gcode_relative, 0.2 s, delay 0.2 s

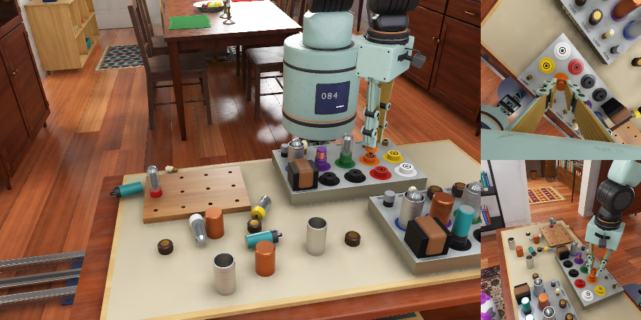R 596 -66 126, 0 0 -100, 64 -76 0, 22. Base. Camera 1453 -517 617, -85 11 -52, 15 99 -3

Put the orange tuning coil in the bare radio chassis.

G91 G1 X0.0 Y0.1 Z-2.1 A0.1 B-0.2 C0.0 S13.4
